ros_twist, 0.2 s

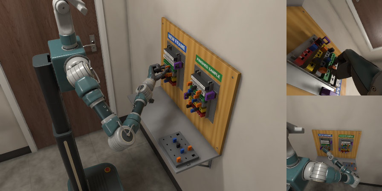R 547 -45 1185, 96 9 25, -10 99 1, 0, tips 15 38 124, 17 58 125, 7 45 62, -10 43 56, -22 42 51. Base. Camera 9 -1183 1974, 26 74 -62, 94 -35 -3

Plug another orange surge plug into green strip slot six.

twist: {linear: {x: 0.004, y: 0.002, z: -0.003}, angular: {x: 0.00, y: 0.00, z: 0.00}}
gripper: {position: 0.000}
thumb: {thumb_x: -0.011, thumb_y: -0.058, thumb_z: 0.021}
index: {index_x: -0.010, index_y: 0.061, index_z: 0.025}
middle: {middle_x: 0.000, middle_y: 0.000, middle_z: 0.000}
ring: {ring_x: 0.000, ring_y: 0.000, ring_z: 0.000}
little: {little_x: 0.000, little_y: 0.000, little_z: 0.000}
cmd_vel: {linear: {x: 0.000, y: 0.000}, angular: {z: 0.00}}
